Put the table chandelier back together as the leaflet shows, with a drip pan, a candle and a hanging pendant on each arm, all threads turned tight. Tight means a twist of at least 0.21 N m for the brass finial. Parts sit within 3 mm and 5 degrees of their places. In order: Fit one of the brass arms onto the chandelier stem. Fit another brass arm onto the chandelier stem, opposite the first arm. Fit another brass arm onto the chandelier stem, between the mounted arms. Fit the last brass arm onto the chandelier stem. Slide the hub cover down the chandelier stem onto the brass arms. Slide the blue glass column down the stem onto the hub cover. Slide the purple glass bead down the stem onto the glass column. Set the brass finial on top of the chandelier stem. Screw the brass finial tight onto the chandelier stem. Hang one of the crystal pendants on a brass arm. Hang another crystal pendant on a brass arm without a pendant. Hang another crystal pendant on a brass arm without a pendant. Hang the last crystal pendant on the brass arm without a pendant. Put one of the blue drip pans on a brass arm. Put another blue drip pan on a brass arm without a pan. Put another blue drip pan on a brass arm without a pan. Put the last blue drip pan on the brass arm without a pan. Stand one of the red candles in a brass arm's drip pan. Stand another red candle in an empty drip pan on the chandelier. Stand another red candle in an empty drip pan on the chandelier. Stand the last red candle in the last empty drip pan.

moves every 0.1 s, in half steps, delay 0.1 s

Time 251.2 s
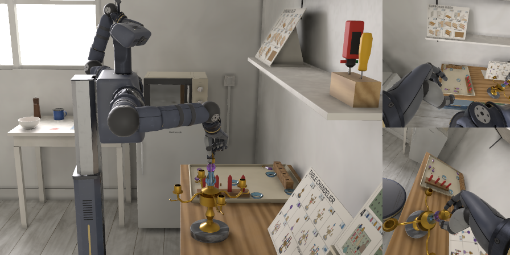C515 R521626625499600498531502595018t512524624i518570625m507545569r490542562l478541556e452575558 L438532791525577440407500462027t515482624i515424625m506456574r490460566l479461559e375570812

Rt487508500i512493500
Rt495509500i505492500
Rt503510499i498491498
Rt508511499i494489498
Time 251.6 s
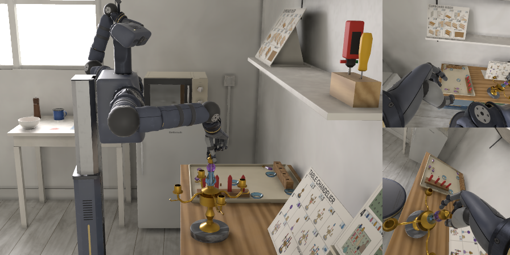C515 R521626625499600498531502595005t498533624i531561625m507545569r490542562l478541556e452575558 L438532791525577441407500462027t515482624i515424625m506456574r490460566l479461559e375570812

Rt509506499i494492498
Ri495494498
Rt509505499i495494497
Rt510506499i495494497
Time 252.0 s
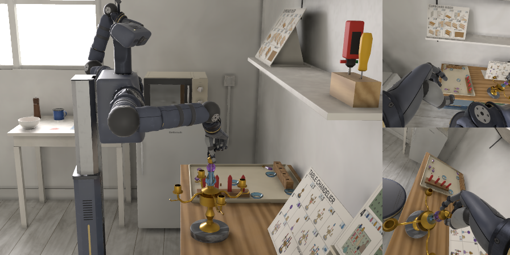C515 R521626625499600498531502595004t501534624i528560625m507545569r490542562l478541556e452575558 L438532791525577441407500462027t515482624i515424625m506456574r490460566l479461559e375570812

Rt511506498i494494497
Rt511507498i493494497
Rt511508498i493493498
Rt511509497i494492497
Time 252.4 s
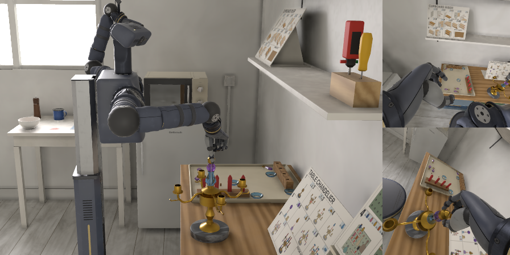C515 R522627625499600498531502595010t507529624i521564625m507545569r490542562l478541556e452575558 L438532791525577441407500462027t515482624i515424625m506456574r490460566l479461559e375570812

Rt510510497
Rt505500500i497501500
Rt503498500i499503500
Rt501496499i499505500
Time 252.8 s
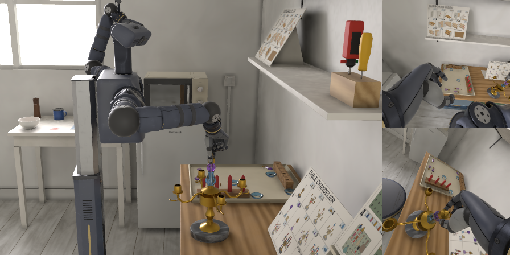C515 R522627625499600498531502595013t513527625i515566625m507545569r490542562l478541556e452575558 L438532791525577441407500462027t515482624i515424625m506456574r490460566l479461559e375570812

Rt498498500i503503500
Rt491500500i508501500
Rt486505500i514496500
Rt486508500i514493500
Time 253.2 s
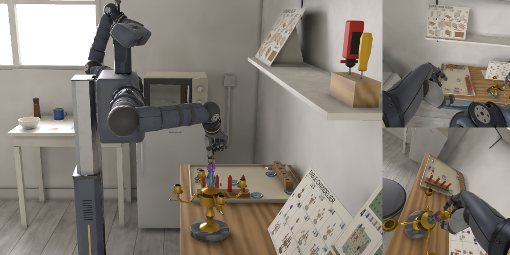C515 R521626625499600498531502595017t509525624i521569625m507545569r490542562l478541556e452575558 L438532791525577440407500462027t515482624i515424625m506456574r490460566l479461559e375570812

Rt492509500i508492500
Rt500509500i500491499
Rt507510499i495490498
Rt508510498i494490497
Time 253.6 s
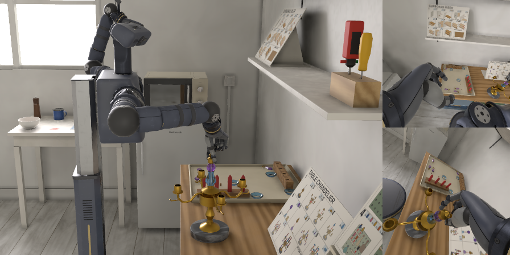C515 R521626625499600498531502595003t499534624i530560625m507545569r490542562l478541556e452575558 L438532791525577441407500462027t515482624i515424625m506456574r490460566l479461559e375570812

Rt509506499i495493498
R500500500
Rt510505499i495494497
Rt510505499i493494497
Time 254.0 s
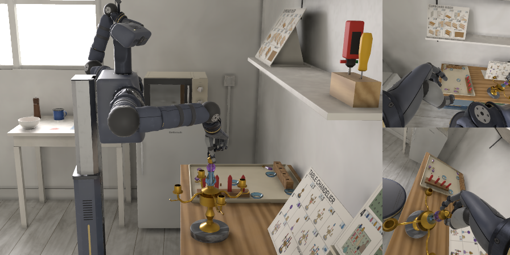C515 R521626625499600498531502595004t502534624i528561625m507545569r490542562l478541556e452575558 L438532791525577441407500462027t515482624i515424625m506456574r490460566l479461559e375570812

Rt512506498i493494497
Rt512507498i493493498
Rt511508497i494492497
Rt510510497i495492497
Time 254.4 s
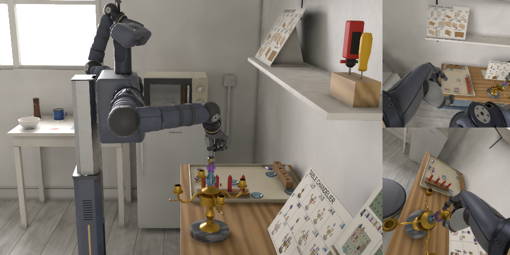C515 R522627625499600498531502595011t509529624i520565625m507545569r490542562l478541556e452575558 L438532791525577441407500462027t515482624i515424625m506456574r490460566l479461559e375570812

hold
Rt503499500i498502500
Rt501496499i499505500
Rt500496500i501505500
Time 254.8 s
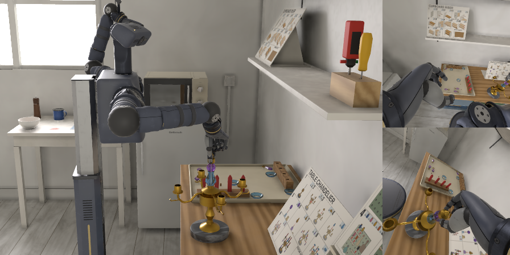C515 R522627625499600498531502595014t514527624i515567625m507545569r490542562l478541556e452575558 L438532791525577441407500462027t515482624i515424625m506456574r490460566l479461559e375570812

Rt494499500i506502500
Rt488503500i512497500
Rt484507500i514493500
Rt489508500i511492500
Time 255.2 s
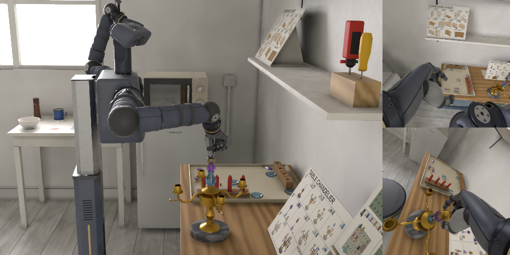C515 R521626625499600498531502595016t506526624i524568625m507545569r490542562l478541556e452575558 L438532791525577440407500462027t515482624i515424625m506456574r490460566l479461559e375570812

Rt497509500i504492500
Rt505510499i497491498
Rt508511499i493490497
Rt509506500
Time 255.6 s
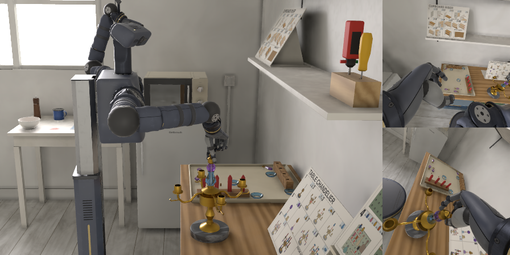C515 R521626625499600498531502595002t500535624i530559625m507545569r490542562l478541556e452575558 L438532791525577441407500462027t515482624i515424625m506456574r490460566l479461559e375570812

R500500500i495494498
Rt509505499i495494498
Rt510506498i494494497
Rt511506498i494494497
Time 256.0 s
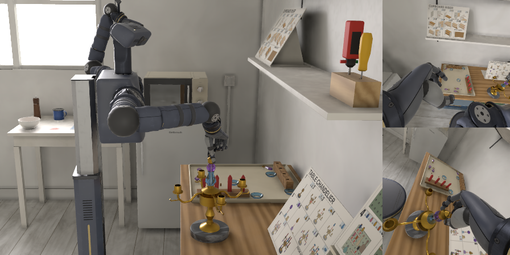C515 R521626625499600498531502595005t502533625i526561625m507545569r490542562l478541556e452575558 L438532791525577440407500462027t515482624i515424625m506456574r490460566l479461559e375570812

Rt512507498i494493497
Rt511508497i494493497
Rt511509497i495492497
Ri496491498
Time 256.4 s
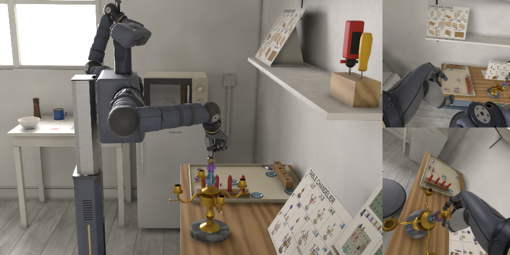C515 R522627625499600498531502595012t511528624i518565625m507545569r490542562l478541556e452575558 L438532791525577441407500462027t515482624i515424625m506456574r490460566l479461559e375570812

Rt504500500i497501500
Rt502497500i499504500
Rt501496500i500505500
Rt497498500i504503500
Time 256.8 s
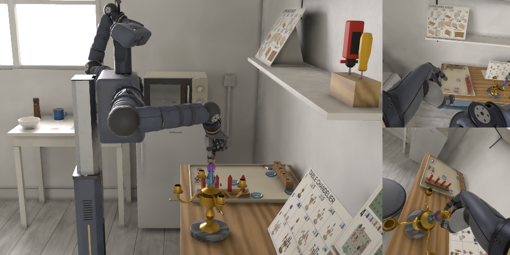C515 R521627625499600498531502595016t514525624i515569625m507545569r490542562l478541556e452575558 L438532791525577441407500462027t515482624i515424625m506456574r490460566l479461559e375570812

Rt490501500i510499500
Rt485505500i514495500
Rt486508500i513492500
Rt493509499i506492499
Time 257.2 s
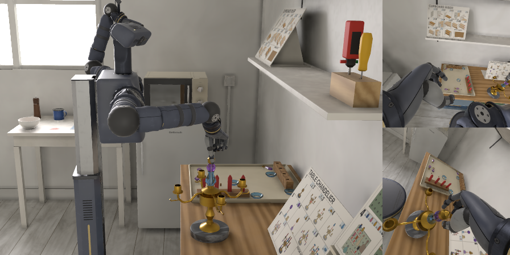C515 R521627625499600498531502595014t502527625i527567625m507545569r490542562l478541556e452575558 L438532791525577441407500462027t515482624i515424625m506456574r490460566l479461559e375570812

Rt502510499i499491498
Rt508511499i494490498
Rt509506500
Rt509505500
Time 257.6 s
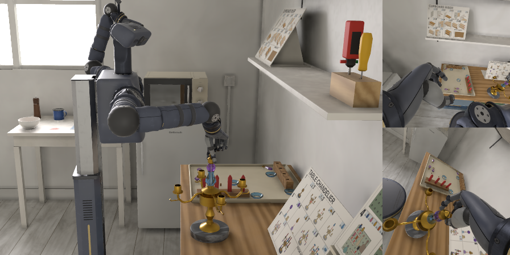C515 R521627625499600498531502595002t500535624i529560625m507545569r490542562l478541556e452575558 L438532791525577441407500462027t515482624i515424625m506456574r490460566l479461559e375570812

Ri495494498
Rt510505499i494494497
Rt511505498i493494497
Rt512506498i493494497
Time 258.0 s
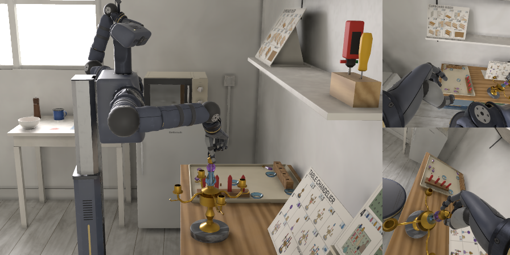C515 R521626625499600498531502595006t503532624i526562625m507545569r490542562l478541556e452575558 L438532791525577440407500462027t515482624i515424625m506456574r490460566l479461559e375570812

Rt512507497i494493497
Rt511509497i495492497
Rt509510497i495491497
Rt505500500i496501500
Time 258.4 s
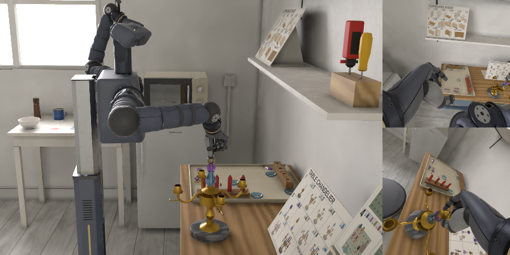C515 R522627625499600498531502595012t511528624i518565625m507545569r490542562l478541556e452575558 L438532791525577441407500462027t515482624i515424625m506456574r490460566l479461559e375570812

Rt503498500i498503500
Rt501496500i500505500
Rt498497500i502503500
Rt492500500i507501500
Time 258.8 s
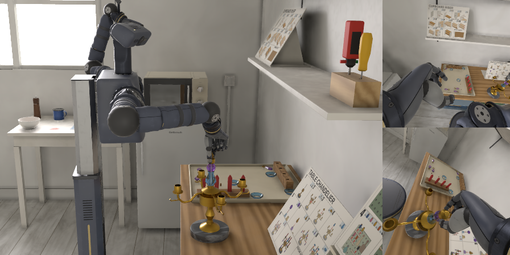C515 R521627625499600498531502595018t514524624i516570625m507545569r490542562l478541556e452575558 L438532791525577441407500462027t515482624i515424625m506456574r490460566l479461559e375570812

Rt487504500i513496500
Rt485508500i514493500
Rt490508500i509492500
Rt499509499i502492499
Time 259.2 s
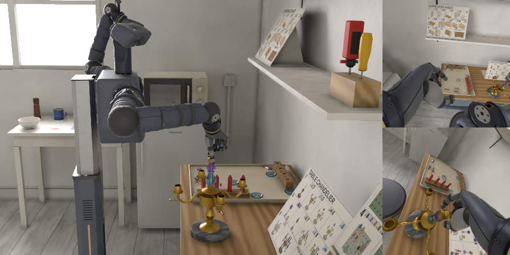C515 R521627625499600498531502595011t499529625i530565625m507545569r490542562l478541556e452575558 L438532791525577441407500462027t515482624i515424625m506456574r490460566l479461559e375570812

Rt506510499i496490498
Rt509510499i494490498
Rt509506500i495493498
Ri495494498
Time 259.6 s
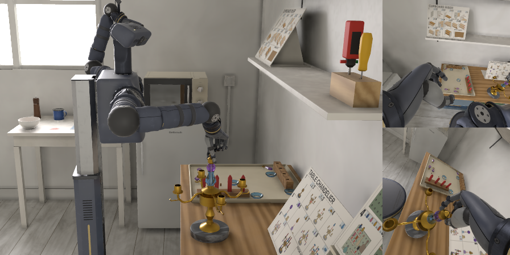C515 R521627625499600498531502595002t500535624i529559625m507545569r490542562l478541556e452575558 L438532791525577441407500462027t515482624i515424625m506456574r490460566l479461559e375570812

Rt510505499i495494497
Rt510505498i494494497
Rt511506498i493494497
Rt512507497i493493497
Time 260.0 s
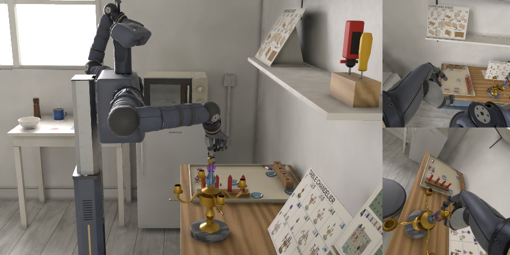C515 R521627625499600498531502595007t504532624i525562625m507545569r490542562l478541556e452575558 L438532791525577441407500462027t515482624i515424625m506456574r490460566l479461559e375570812

Rt512508497i494493497
Ri495492497
Rt509510497
Rt503499500i497501500
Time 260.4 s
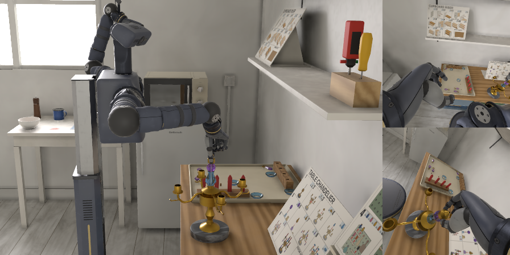C515 R522627625499600498531502595012t512528624i517565625m507545569r490542562l478541556e452575558 L438532791525577441407500462027t515482624i515424625m506456574r490460566l479461559e375570812

Rt502497500i499505500
Rt500496500i500505500
Rt496498500i505503500
Rt489502500i511498500
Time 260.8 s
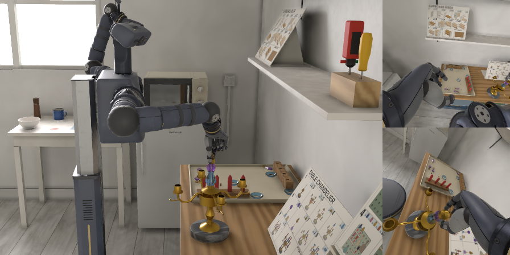C515 R521627625499600498531502595018t514525624i515570625m507545569r490542562l478541556e452575558 L438532791525577441407500462027t515482624i515424625m506456574r490460566l479461559e375570812

Rt485506500i514494500
Rt487508500i512492500
Rt495509500i505492500
Rt503510500i498491499
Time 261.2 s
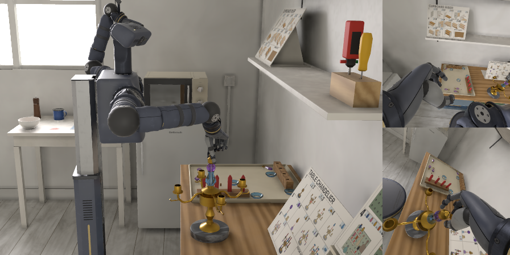C515 R521627625499600498531502595007t498531624i531562625m507545569r490542562l478541556e452575558 L438532791525577441407500462027t515482624i515424625m506456574r490460566l479461559e375570812

Rt508511499i494489498
Rt509507500i494492498
Ri495493498
Rt509505499i495494497
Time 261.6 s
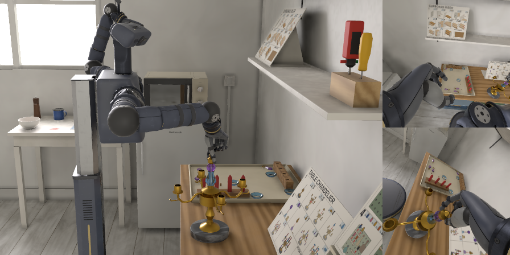C515 R521627625499600498531502595003t500535624i528560625m507545569r490542562l478541556e452575558 L438532791525577441407500462027t515482624i515424625m506456574r490460566l479461559e375570812

Rt510505498i494494497
Rt512506498i494494497
Rt511506498i493493497
Rt511508497i494493497
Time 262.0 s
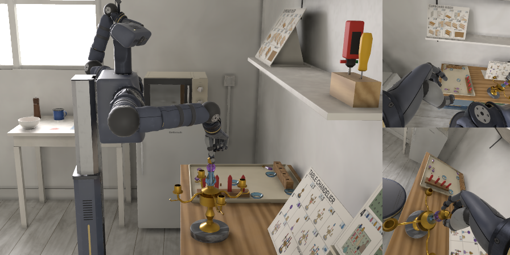C515 R522627625499600498531502595009t506530624i523564625m507545569r490542562l478541556e452575558 L438532791525577441407500462027t515482624i515424625m506456574r490460566l479461559e375570812

Rt510509497i494492497
Rt509510497
Rt504500500i496501500
Rt502498500i498503500
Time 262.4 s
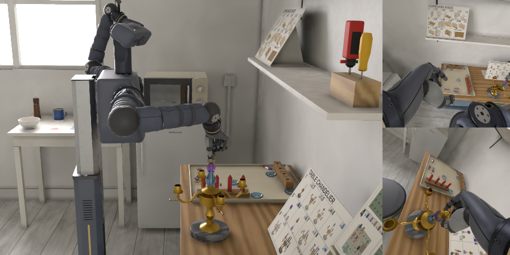C515 R522627625499600498531502595012t513528624i516565625m507545569r490542562l478541556e452575558 L438532791525577441407500462027t515482624i515424625m506456574r490460566l479461559e375570812

Rt501496500i499505500
R500500500t498497500i503503500
Rt491500500i509500500
Rt486505500i514496500
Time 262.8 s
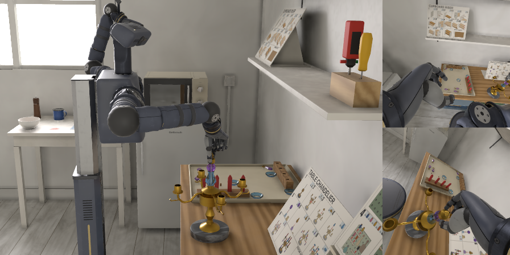C515 R521627625499600498531502595018t513524624i516570625m507545569r490542562l478541556e452575558 L438532791525577440407500462027t515482624i515424625m506456574r490460566l479461559e375570812

Rt486508500i514493500
Rt492509499i508492499
Rt500509499i500491499
Rt507510499i495490498
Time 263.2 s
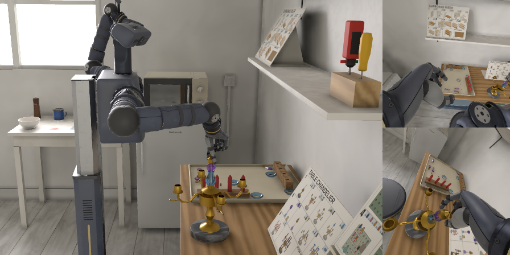C515 R522627625499600498531502595006t498532624i531562625m507545569r490542562l478541556e452575558 L438532791525577441407500462027t515482624i515424625m506456574r490460566l479461559e375570812

Rt508510499i494490498
Rt508506500i495493498
Rt509505500i495494498
Rt510505499i495494497
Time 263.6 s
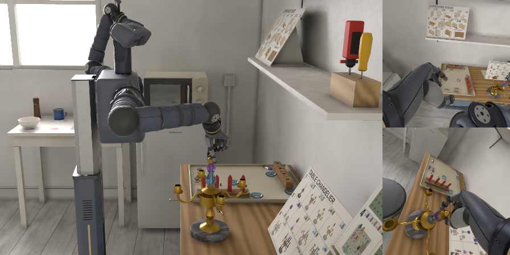C515 R521627625499600498531502595002t500535624i528560625m507545569r490542562l478541556e452575558 L438532791525577441407500462027t515482624i515424625m506456574r490460566l479461559e375570812

Rt511505498i494494497
Rt511506498i493494497
Rt512507498i493493497
Rt511508497i493492497
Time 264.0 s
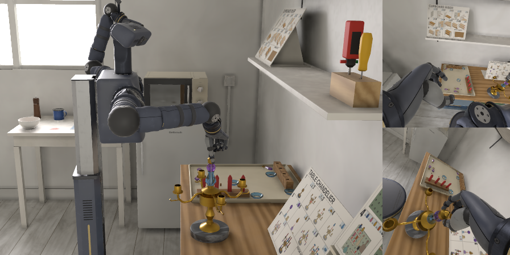C515 R522627625499600498531502595009t506530624i522564625m507545569r490542562l478541556e452575558 L438532791525577441407500462027t515482624i515424625m506456574r490460566l479461559e375570812

Rt510509497
Rt508510497
Rt503499500i498502500
Rt502496500i499505500
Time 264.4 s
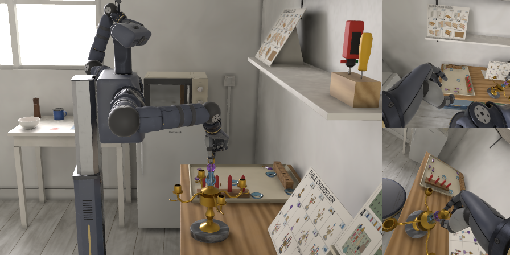C515 R522627625499600498531502595012t513528624i516565625m507545569r490542562l478541556e452575558 L438532791525577441407500462027t515482624i515424625m506456574r490460566l479461559e375570812

Rt500496500i501505500
Rt494499500i506502500
Rt488503500i512498500
Rt485507500i515493500
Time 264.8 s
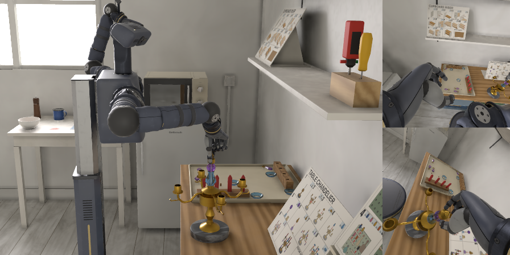C515 R521627625499600498531502595017t508525624i521569625m507545569r490542562l478541556e452575558 L438532791525577440407500462027t515482624i515424625m506456574r490460566l479461559e375570812

Rt489508500i511492500
Rt496509499i503492499
Rt504510499i496490498
Rt508511499i493490498
